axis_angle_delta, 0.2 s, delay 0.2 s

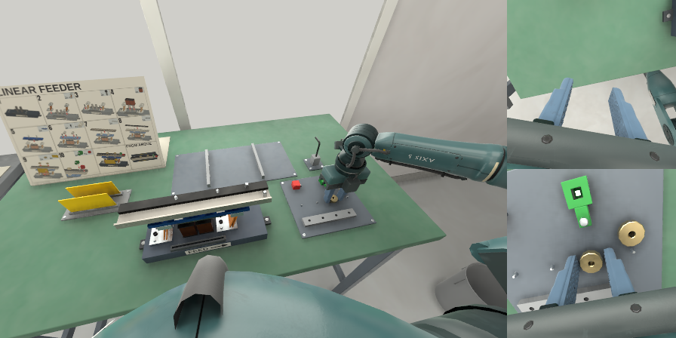R 408 -320 20, -1 0 -100, 1 -100 0, 32. L 329 413 233, 1 0 -100, -43 -90 -1, 45. Base. Head -11 45. Camera 109 -16 492, 69 -14 -71, -19 -98 0

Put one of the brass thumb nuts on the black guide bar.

right position: 0.0 0.0 0.3; gripper: 1.5
left position: 0.0 0.0 0.0
base: 0.0 0.0 0.0
